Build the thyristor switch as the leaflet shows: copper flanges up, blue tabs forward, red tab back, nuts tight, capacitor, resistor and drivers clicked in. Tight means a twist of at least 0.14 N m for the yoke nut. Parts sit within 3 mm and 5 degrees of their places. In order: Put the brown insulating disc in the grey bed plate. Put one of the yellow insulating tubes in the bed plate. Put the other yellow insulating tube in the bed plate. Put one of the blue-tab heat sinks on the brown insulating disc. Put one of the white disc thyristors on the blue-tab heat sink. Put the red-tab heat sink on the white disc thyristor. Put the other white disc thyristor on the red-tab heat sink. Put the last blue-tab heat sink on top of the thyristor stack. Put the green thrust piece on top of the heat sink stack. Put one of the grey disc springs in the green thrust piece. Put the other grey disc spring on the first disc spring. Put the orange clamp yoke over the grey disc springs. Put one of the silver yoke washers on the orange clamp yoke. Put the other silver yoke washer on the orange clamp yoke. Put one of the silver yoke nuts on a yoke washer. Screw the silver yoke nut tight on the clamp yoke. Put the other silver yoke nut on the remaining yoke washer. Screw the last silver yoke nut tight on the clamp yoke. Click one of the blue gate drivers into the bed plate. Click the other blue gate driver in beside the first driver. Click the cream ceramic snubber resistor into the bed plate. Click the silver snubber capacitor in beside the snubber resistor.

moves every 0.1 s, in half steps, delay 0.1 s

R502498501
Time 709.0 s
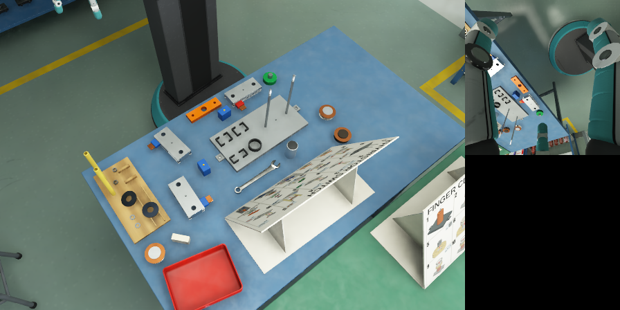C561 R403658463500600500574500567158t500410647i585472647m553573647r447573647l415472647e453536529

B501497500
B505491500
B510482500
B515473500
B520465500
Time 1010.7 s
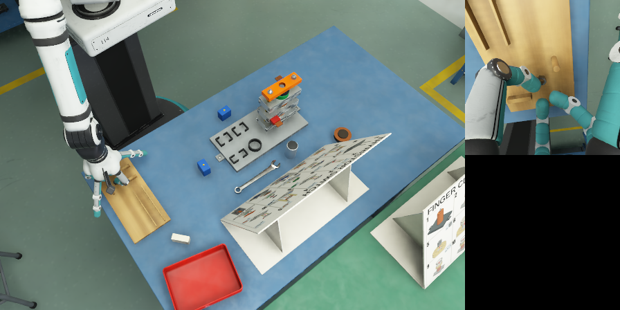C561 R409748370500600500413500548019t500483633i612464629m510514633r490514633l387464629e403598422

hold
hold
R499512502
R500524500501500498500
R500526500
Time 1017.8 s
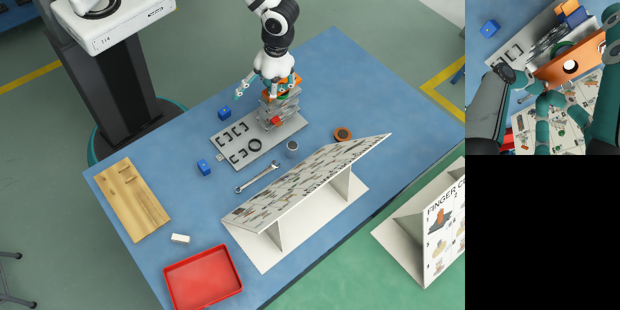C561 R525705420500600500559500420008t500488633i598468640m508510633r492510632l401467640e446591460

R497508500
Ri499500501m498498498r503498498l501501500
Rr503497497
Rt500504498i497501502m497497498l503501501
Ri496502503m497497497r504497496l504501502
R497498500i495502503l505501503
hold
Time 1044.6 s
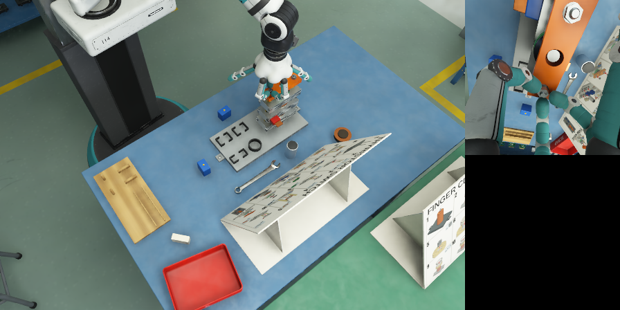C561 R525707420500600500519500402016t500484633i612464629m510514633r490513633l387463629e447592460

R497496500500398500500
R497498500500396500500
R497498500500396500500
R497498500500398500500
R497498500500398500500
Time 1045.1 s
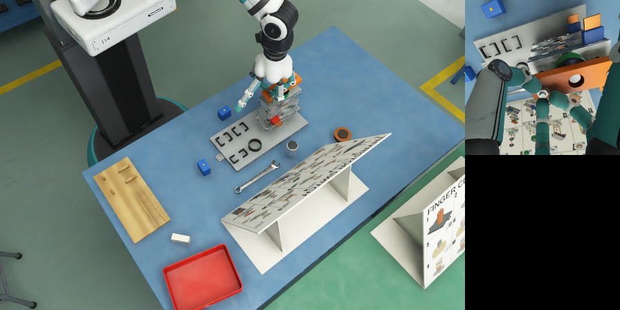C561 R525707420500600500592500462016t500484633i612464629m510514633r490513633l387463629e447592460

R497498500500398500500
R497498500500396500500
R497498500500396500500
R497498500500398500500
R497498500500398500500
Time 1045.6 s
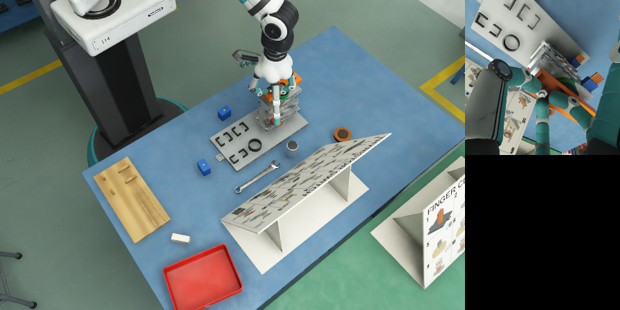C561 R525707420500600500583500556016t500484633i612464629m510514633r490513633l387463629e447592460

R497498500498396499500
R497498500498396499500
R497498500500398500500
R497498500500398500500
R496498499500398500500
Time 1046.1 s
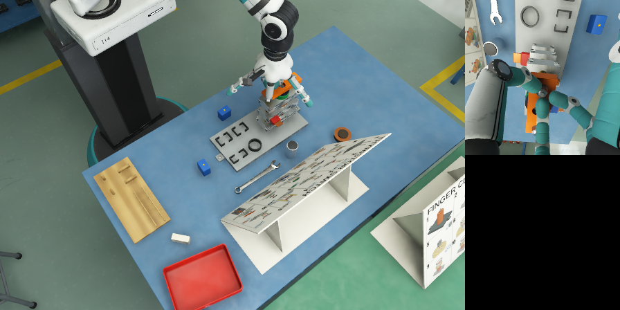C561 R525707420500600500499500600016t500484633i612464629m510514633r490513633l387463629e447592460

R496496499500396500500
R497496500500398500500
R497498500500426500500
R497498500500466500500
hold
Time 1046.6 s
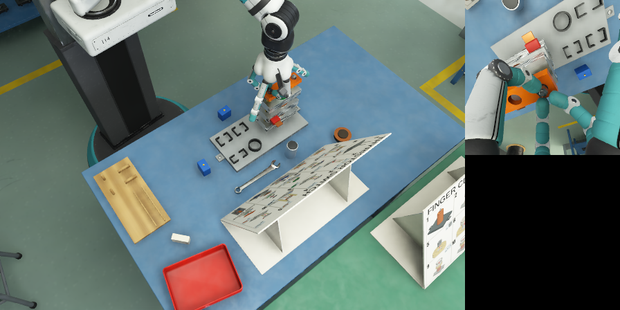C561 R525707420500600500425500566016t500484633i612464629m510514633r490513633l387463629e447592460

Rr500499500
Rt500504500m498497500r502497500
Rt500505500m497496500r503496500
Rt500505500m497496500r503496500
Rt500499500m497495500r503496500
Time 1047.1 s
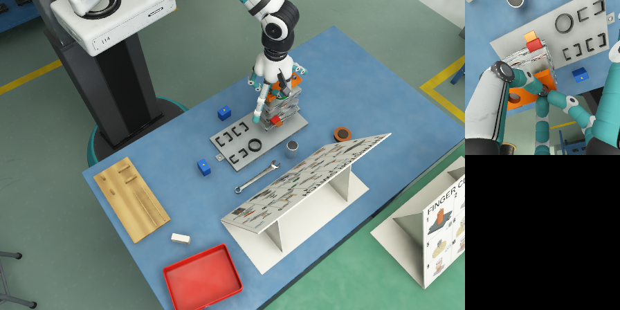C561 R525707420500600500425500566010t500487633i612464629m508511633r492510633l387463629e447592460

Rt500501499m500499499r501499499
Rt500503498i498501502m499498498r501498498l503501503
R497500500501528498500i495501504m499500498r501499498l505501504
R497500500501570498500i495502505l505502505
R497500500500596500500i495502505
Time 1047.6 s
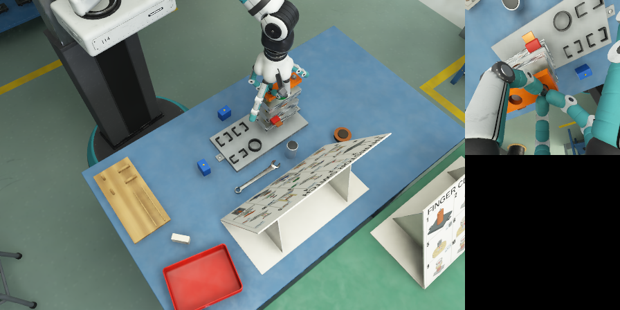C561 R525707420500600500444500583009t500487633i609464632m508510633r493510633l391464633e447592460

R497500500500602500500i494502505m499499499l504501503
R496498502500602500500i498500501l502500501
R496498502500604500500
R497500500500604500500i499500500l502501502
R497500500500602500500i497501502l504501503
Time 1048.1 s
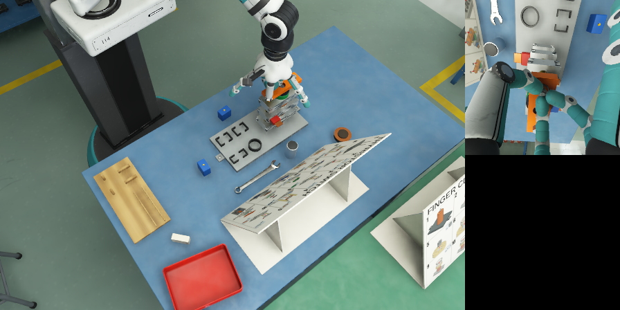C561 R525707419500600500538500593009t500487633i605465635m507510632r493510633l394465635e447592460

R496500502500602500500
R496500502500604500500l500500499
R496500502500604500500l500501500
R497500500500602500500
R497500500500602500500
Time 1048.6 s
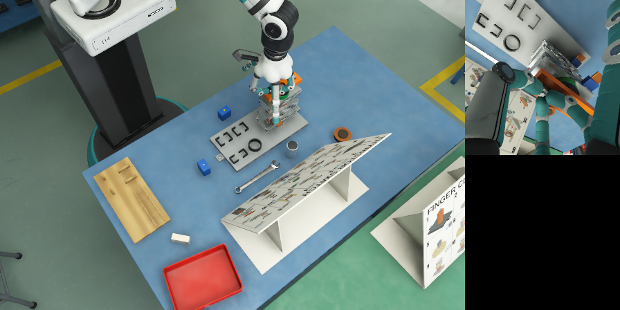C561 R525707419500600499598500520009t500488633i602466637m507510632r492510633l397467637e447592460

R497500500501604498500
R497500500501604498500
R497500500500604500500
R497500500500602500500
R497498500500602500500
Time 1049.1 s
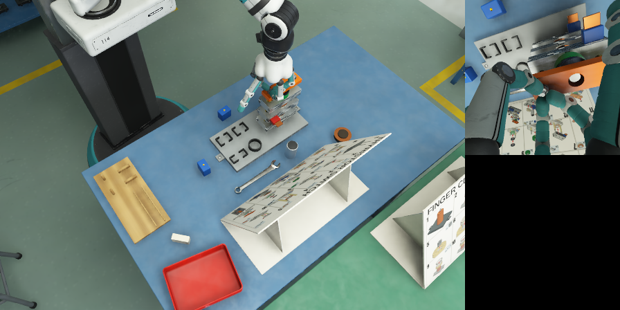C561 R525707420500600500570500429009t500488633i602466637m508510632r493510633l397467637e447592460

R497498500501604498500
R497500500501604498500
R497500500500602500500
R497500500500602500500
R497500500500604500500
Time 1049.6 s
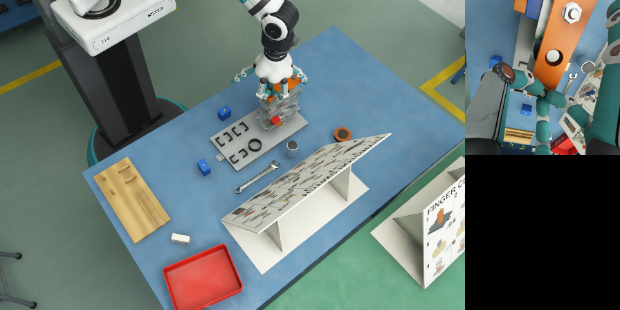C561 R525707420500600500479500402009t500488633i602466637m508510632r493511633l397467637e447592460

R497500500500604500500
R497500500500602500500m498500500r501497498
R497498500500602500500
R497498500500604500500
R496500502498604499500
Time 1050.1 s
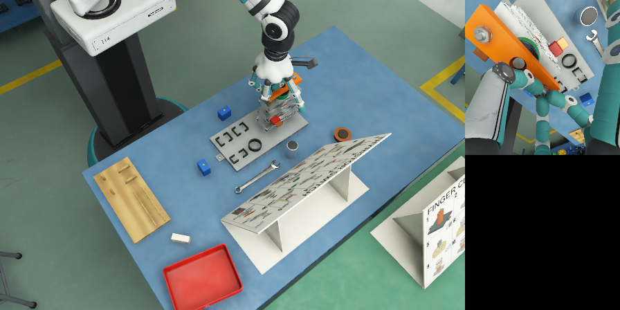C561 R525707420500600500411500455009t500488633i602466637m508510633r493510633l397467637e447592460

R496500502498604499500
R497500500500590500500
R497500500500550500500
Rt500501499r501498499
Rt500501500m499500500r500499500
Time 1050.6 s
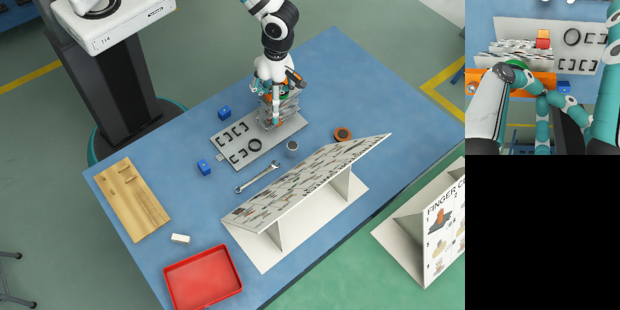C561 R525707420500600500403500526009t500488633i602466637m507510633r493510633l397467637e447592460

Rt500499500m501500500r500501500
Rm501501500
Rt500498500r499502500
Rt500498500m501502500
Rt500497500m502503500r498503500
hold
Ri504499497m501501500r499501500l496499497
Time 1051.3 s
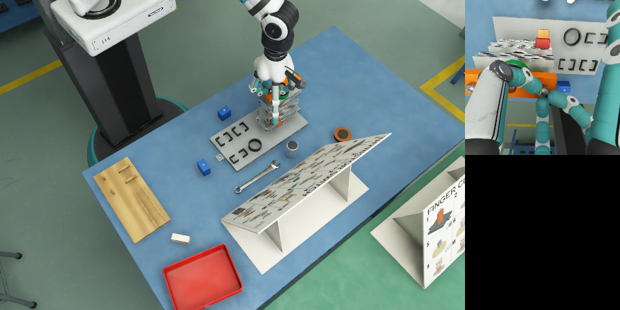C561 R525708420500600500403500525015t500485633i602466637m509512633r491512633l397467637e447592460

Ri507498495l493497495
Ri508498494l492497494
Ri506498495l494497495
Ri504499496l497499497
Rl498499498
